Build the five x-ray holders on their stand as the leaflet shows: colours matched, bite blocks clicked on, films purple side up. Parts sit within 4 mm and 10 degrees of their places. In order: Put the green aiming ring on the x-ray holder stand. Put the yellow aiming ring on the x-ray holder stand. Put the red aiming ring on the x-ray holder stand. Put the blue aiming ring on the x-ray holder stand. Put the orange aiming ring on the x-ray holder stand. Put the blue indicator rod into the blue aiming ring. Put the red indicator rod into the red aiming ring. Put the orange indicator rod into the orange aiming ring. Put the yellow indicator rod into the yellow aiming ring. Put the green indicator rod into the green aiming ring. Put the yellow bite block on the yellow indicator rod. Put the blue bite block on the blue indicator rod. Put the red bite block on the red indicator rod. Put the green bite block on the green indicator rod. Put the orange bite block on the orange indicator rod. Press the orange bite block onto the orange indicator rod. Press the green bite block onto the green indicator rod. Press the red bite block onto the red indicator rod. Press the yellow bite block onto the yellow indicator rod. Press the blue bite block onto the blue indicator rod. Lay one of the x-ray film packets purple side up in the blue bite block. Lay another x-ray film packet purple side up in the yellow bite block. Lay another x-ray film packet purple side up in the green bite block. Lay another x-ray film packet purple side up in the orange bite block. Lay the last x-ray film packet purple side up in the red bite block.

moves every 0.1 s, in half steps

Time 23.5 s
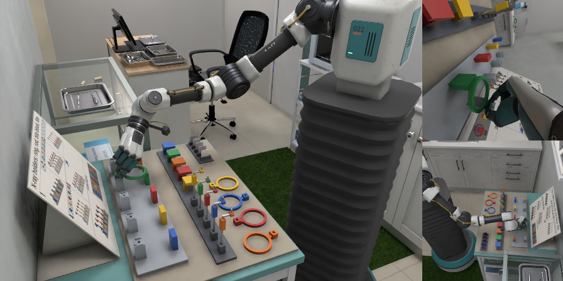C528 R429650478439575474537499407006t515531624i516559625m506545563r490543556l478542551e518602548

Rt500498500i500502500
Rt500496500i500504500
Rt500495500i499507500m500500502r500499502l500499501
Ri499507500m500501504r501497503l500500503
Rt500499500i500504500m500500505r500498506l500499504
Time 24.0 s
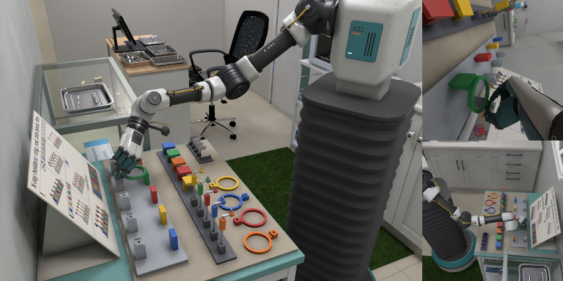C528 R429650478439575474537498407016t515525624i515566625m507545565r490541558l478541552e518602548

Ri500501500m500498507r500499504l501497504
Rr500500503l501498505
Rm500499504r500500502
Rr500500502
Rm500500502r500500502l500500501
Rr500500502
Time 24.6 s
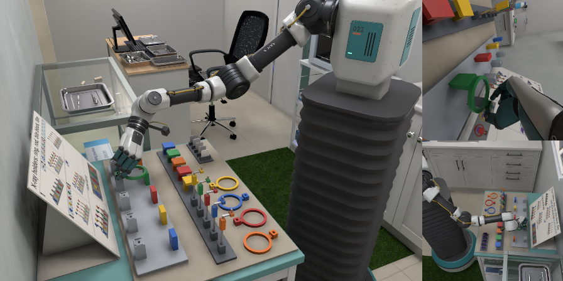C528 R429650478439575474537499407015t515526624i515568625m507543573r490540564l478539559e518602548

R500500504r500500502
R504486505
R510472506t500499500i500501500
R537472509
R566482511i500501500
